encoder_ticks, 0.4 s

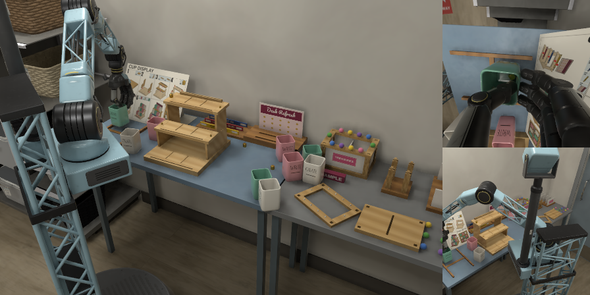R joints -68 53 -8 81 10 49 28, 405 693 119, -5 -3 -100, 88 46 -6, 0, tips 0 -9 175, 30 16 177, 0 13 179, -30 12 175. Torso joints 599. Base. Camera -137 -1249 1020, 43 74 -52, 85 -52 -3
1277,2654,1960,2968,2165,2608,2370,0,0,-9,175,30,16,177,0,13,179,-30,12,175,599,0,0,2048

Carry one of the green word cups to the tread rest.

1278,2656,1961,2968,2166,2607,2370,0,0,11,165,30,15,177,0,-15,165,-30,7,174,599,0,0,2048
